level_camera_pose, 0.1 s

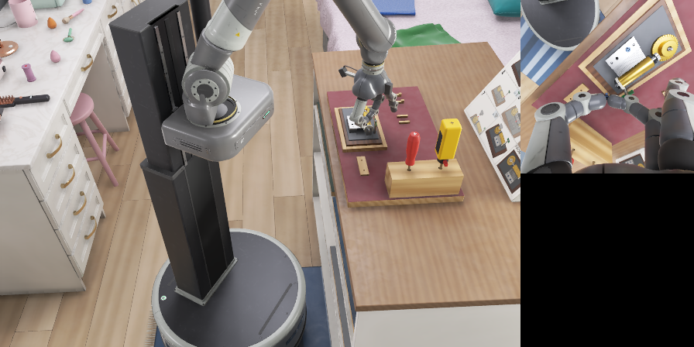R 260 946 1216, 0 100 0, 67 1 75, 1, tips 0 -14 158, 30 108 170, 0 10 160, -30 103 172. Base. Camera 1066, -4 68 73, 100 6 0
R565737554500600500567501575001t500500500i500500500m500500500r500500500 B500500500

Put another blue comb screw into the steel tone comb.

R559738564500600500553500585000t500504499i500504497m500495498
